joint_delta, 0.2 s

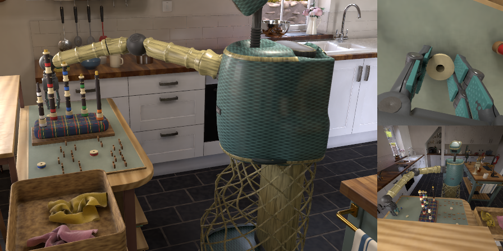R joints 106 38 41 41 129 76 76, 946 -617 35, 0 0 -100, -99 -11 0, 38. Torso joints 587. Base. Camera 724 1599 741, -22 -91 -36, -97 23 1

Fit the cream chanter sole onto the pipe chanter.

R498499501496501501498463 B500500500
